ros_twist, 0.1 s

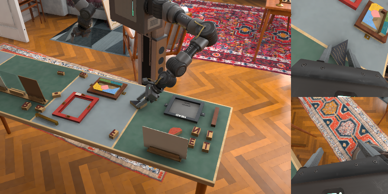R 350 -260 90, -4 -57 -82, -100 8 0, 110. L 476 504 32, 49 -49 -72, -71 -70 0, 48. Base. Camera 1229 1342 959, -54 -57 -62, -73 69 0

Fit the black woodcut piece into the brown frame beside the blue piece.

right_twist: {linear: {x: 0.000, y: 0.000, z: 0.000}, angular: {x: 0.00, y: 0.00, z: 0.00}}
right_gripper: {position: 0.110}
left_twist: {linear: {x: 0.000, y: 0.003, z: 0.031}, angular: {x: 0.00, y: 0.00, z: 0.00}}
left_gripper: {position: 0.044}
cmd_vel: {linear: {x: 0.000, y: 0.000}, angular: {z: 0.00}}
